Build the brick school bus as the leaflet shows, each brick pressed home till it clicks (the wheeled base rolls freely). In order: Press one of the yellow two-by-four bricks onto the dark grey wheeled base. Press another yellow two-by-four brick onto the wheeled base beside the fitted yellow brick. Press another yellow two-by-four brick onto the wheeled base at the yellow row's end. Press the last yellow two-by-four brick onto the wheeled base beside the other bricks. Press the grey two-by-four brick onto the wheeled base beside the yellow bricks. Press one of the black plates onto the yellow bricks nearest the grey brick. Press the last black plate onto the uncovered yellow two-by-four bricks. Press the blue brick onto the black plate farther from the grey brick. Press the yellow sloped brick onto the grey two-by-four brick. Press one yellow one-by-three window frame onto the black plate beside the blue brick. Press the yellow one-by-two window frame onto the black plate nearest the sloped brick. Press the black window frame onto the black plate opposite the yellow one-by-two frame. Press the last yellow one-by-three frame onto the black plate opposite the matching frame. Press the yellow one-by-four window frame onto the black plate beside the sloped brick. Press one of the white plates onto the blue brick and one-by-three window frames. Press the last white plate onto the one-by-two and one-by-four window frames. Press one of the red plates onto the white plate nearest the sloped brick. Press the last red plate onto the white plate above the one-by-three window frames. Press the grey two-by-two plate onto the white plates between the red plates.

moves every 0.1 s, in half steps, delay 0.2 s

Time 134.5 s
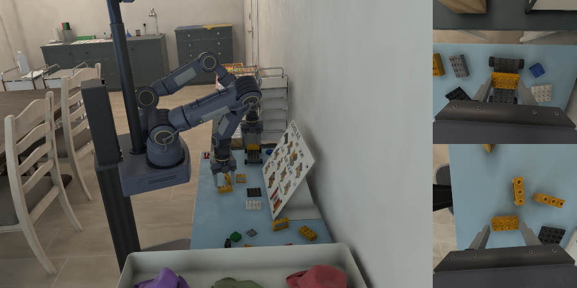C524 R494708597500600500598500521066e520586558 L536699681500600501600501490057e483582677

L498508499
L500506500
L500504500
L497502500
L496500499
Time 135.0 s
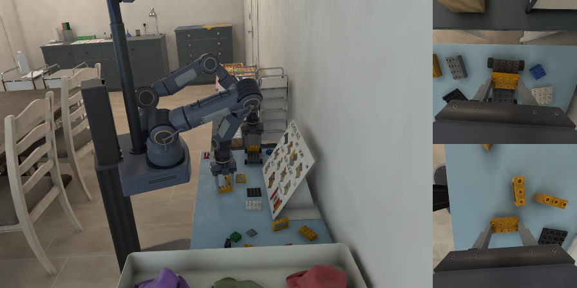C524 R495710597500600500598500521057e520589558 L536701681499600501600501491057e484584677

L496504499
L497510500
L497514500
L497518500
L498520499
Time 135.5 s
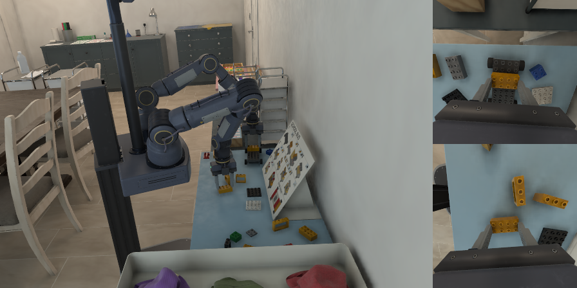C524 R495710597500600500598499521057e520589558 L536701681500600501600500491057e484584677

L497524498
hold
L496522499
L497520500
hold
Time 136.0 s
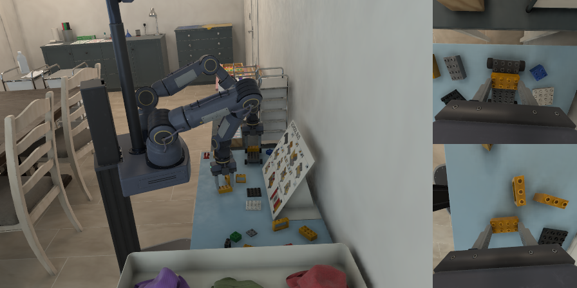C524 R495710597500600500598500521057e520589558 L536702681500600501600500491057e484585677

hold
hold
L497508498
L497500498500500500510
L496498499500500500507
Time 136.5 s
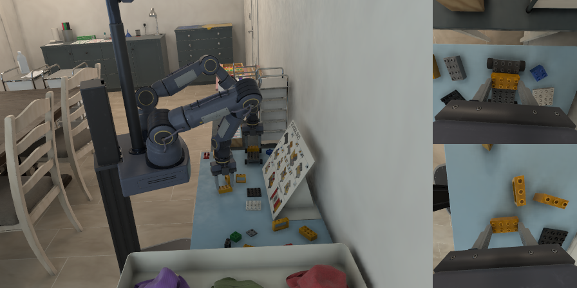C524 R494710597500600500598500521057e520589558 L536702681500600501600500491057e484586677

hold
L497498500
hold
hold
hold
hold
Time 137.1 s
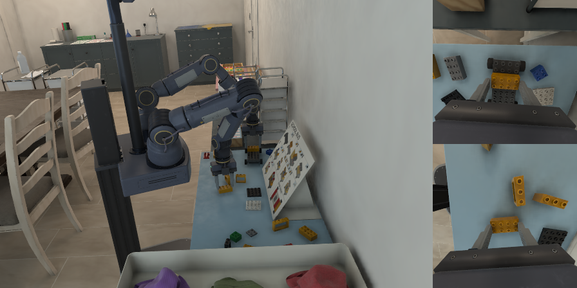C524 R495710597500600500598500521057e520588558 L536702681499600501600501491064e484585677

hold
L497482500
L493466500500504500500
L479460502500516500500
R499496502 L463468503500530500500
R500482503 L454480506500536500500
R504464508 L451490506500540500500e476478530
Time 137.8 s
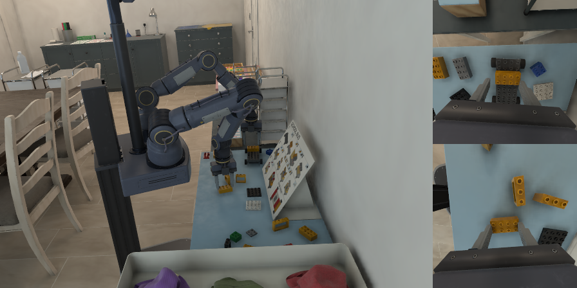C524 R495710597500600500598500521057e520588558 L533696681499600501599501483064e482580677

R517444525500504500500 L450496508500540500500
R533430546500506500500 L450498508500540500500
R546430566500510500500e480456503 L448500507500542500500
R551442579502510501500 L448504507499542502500
R552456588502512501500 L450504508499542502500
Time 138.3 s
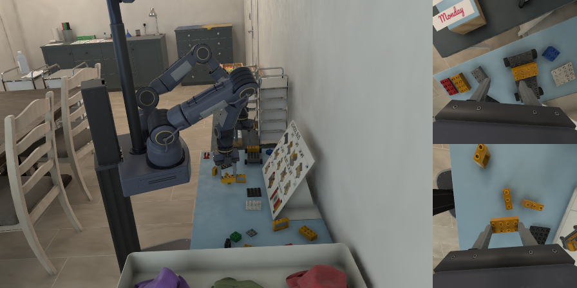C524 R498700601501600500598499519057e516578558 L523694683500600501589500454064e475573683

R550468591500512500500 L451504506500540500500
R548478597500512500500 L449504505500540500500
R548484597500512500500 L449504505500540500500
R550488601501512498500 L450506508500540500500
R549492600501510498500e506544564 L451506506500540500500
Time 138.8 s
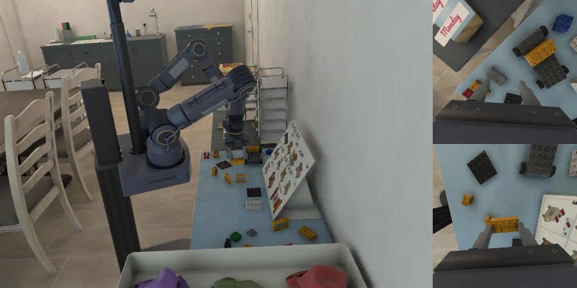C524 R513689626500600500600500508057e516578565 L509696685500600501563500422064e470569689

R547496601501510498500e504550570 L448506507500540500500
R547500601501512498500e497552575 L449508505500540500500
R547502601501512498500e490552582 L449510505500540500500
R547506599501510498500e486562584 L449512505499542502500
R545512595501510498500 L448518507499542502500
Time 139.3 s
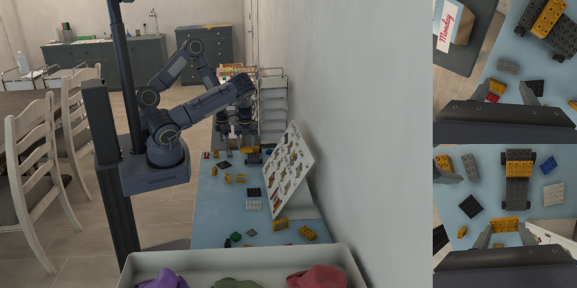C524 R525688652500600500600500498057e516589583 L496698687501600500532500405064e466567693

R537522582501510498500 L454526506500538500500
R526528553 L466532502500528500500
R516530529 L477534501502518501500
R507518508501502498500 L488520499
R502506501
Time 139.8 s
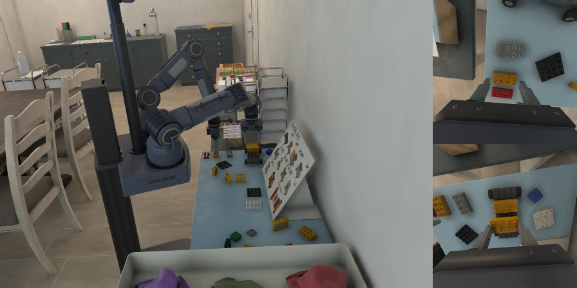C524 R535693672500600500600500491057e511604602 L486704688500600499500499400064e465569696

hold
L498500499
hold
hold
hold
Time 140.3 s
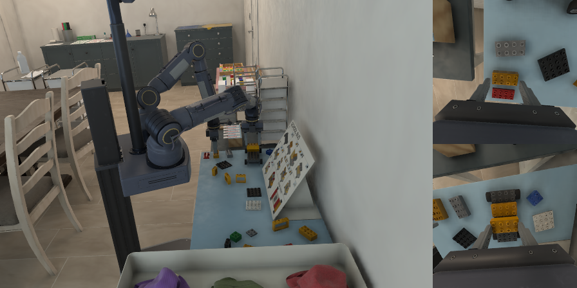C524 R535695673500600500600500490057e510607604 L485706688500600500499500400064e467571695

R498498496 L500500497
hold
hold
R500498497
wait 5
R498506496 L500508497
R499514494 L500518497
R499520494 L500520497
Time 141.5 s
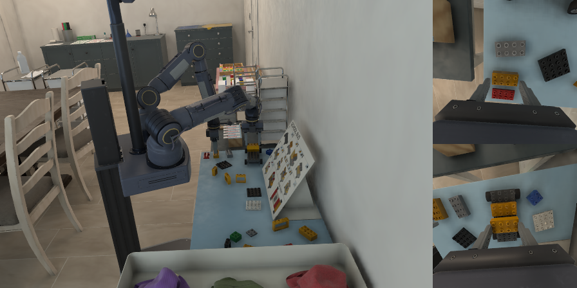C524 R535695673500600500600500490057e510607604 L485707688500600500499500400064e468572695

R501520498 L500512500500498500482
R500518500 L498504499
R499516502
R500510500
R501506498
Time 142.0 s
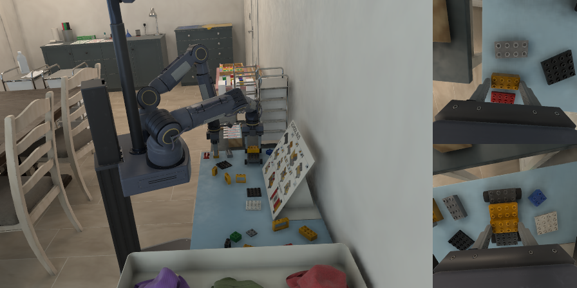C524 R535700673500600500600500490057e510610605 L485710688500600500500500400064e470575695

R498502499
R494502498
R494504498
R500508497
R500512497
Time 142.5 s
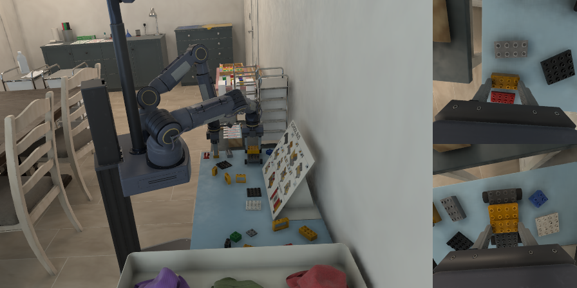C524 R535701673500600500600500490057e510611605 L485710688500600500500500400057e470575694

R500516497
R499520494498500499500
R499522494
R499524494
R499524494
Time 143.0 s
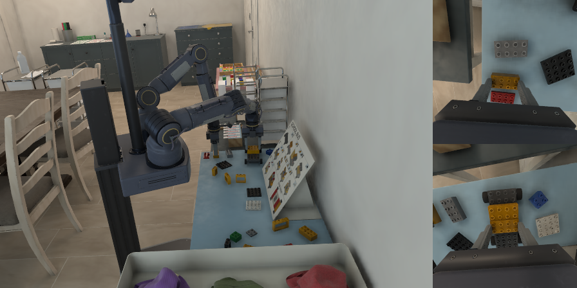C524 R535701674500600501600500490057e510612606 L485710688500600500500500400057e470575695

hold
hold
R499508492
R499500492498500499510
R499498494498500499507
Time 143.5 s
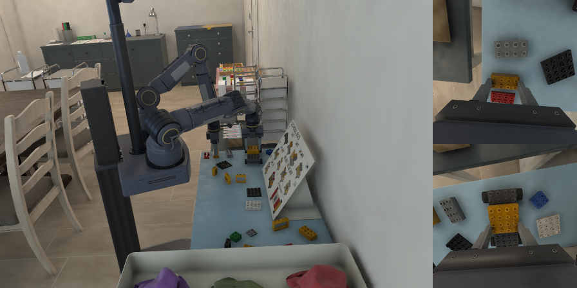C524 R535702674500600501600500490057e509613606 L485710688500600500500500400057e470575695

hold
hold
hold
hold
hold
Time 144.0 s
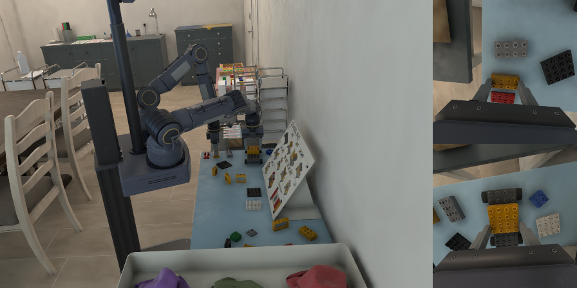C524 R536702673500600500600500490064e510612606 L485710688500600500500500400057e470575694

hold
R498482496 L501482498
R498464489502502501500 L507464498501496498500
R498452462502506501500e525458456 L520454497501482498500
R498454432500510500500 L534456498500470500500
R498462404501514498500 L546464499500462500500
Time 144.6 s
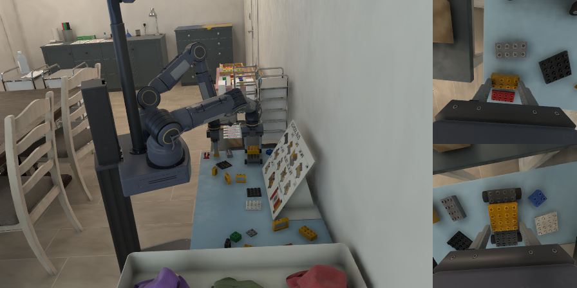C524 R535699673500600500599500490064e510609605 L486707688500600500501500400057e468572695

R496472390503516500500 L547474500500460500500
R494480382502518501500 L547478500500460500500
R495484378502518501500e516448400 L550480499500460500500
R494486379502518501500e509456403 L549482501500460500500
R496488380500518500500e502460405 L549484501500460500500
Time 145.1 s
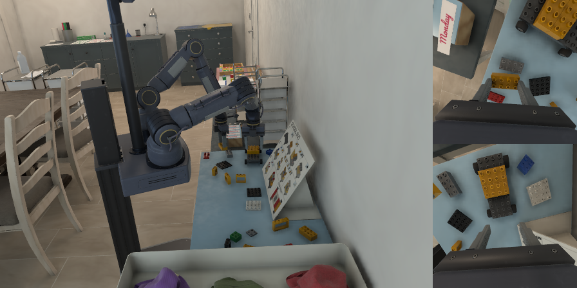C524 R535691649501600502597499478064e517592583 L497699688500600500532500405057e465568695

R494488382500516500500e493458411 L547484500501460498500
R496490383500516500500e488460415 L547486500501460498500
R497490379500518500500e482462413 L549486501500460500500
R497490382500518500500 L549486501500460500500
R497490379502518501500 L549486501500460500500
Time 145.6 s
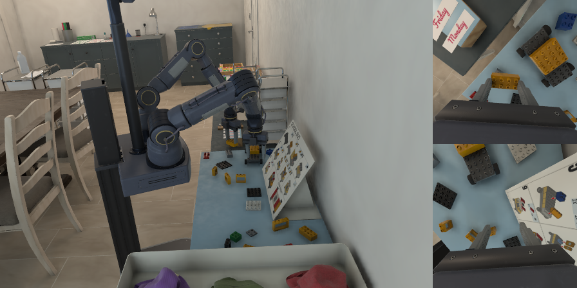C524 R534688619502600502593499463064e517580558 L509695689500600500564500423057e468569691

R499492383502518501500 L546488501501460498500e517514490
R500494384500518500500 L546488501500460497500e517516490
R502494382500518500500 L547490500498460499500e519518487
R502494378500518500500 L549492501500460500500e523522482
R506494380500516500500 L549494501500460500500
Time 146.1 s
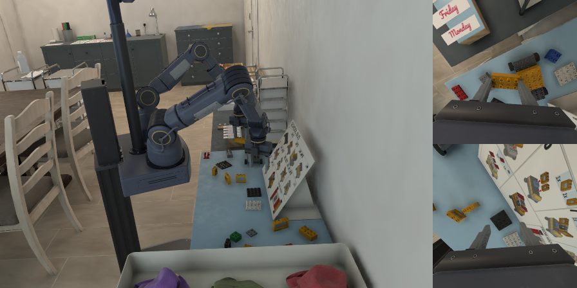C524 R534686592502600503587500450064e509571537 L521692689500600500585500447057e472572688

R509498383501516498500 L548500503501460498500
R513500383501518498500 L543506502501462498500
R518504384500516500500e466506441 L532518501500472500500
R525506384500516500500e470514443 L519526501500482500500
R531512389500516500500e477524446 L506520502
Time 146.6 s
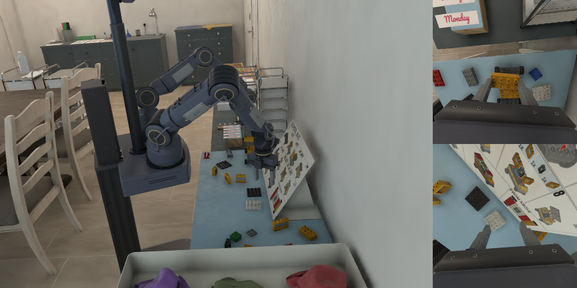C524 R536685559503600504577500436064e498567520 L534691689500600500599500483057e478578683

R541516393501516498500 L500506500
R551522399501516498500
R562528409500516497500
R569536419498516499500
R576542427498516499500
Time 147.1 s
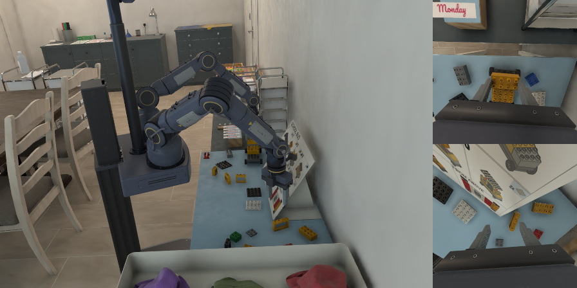C524 R546689530504600505567501426064e493574507 L537695689500600500600500491057e481582683

R575550438501514498500
R568554451500514497500
R547550470500510497500
R528540486
R510522497
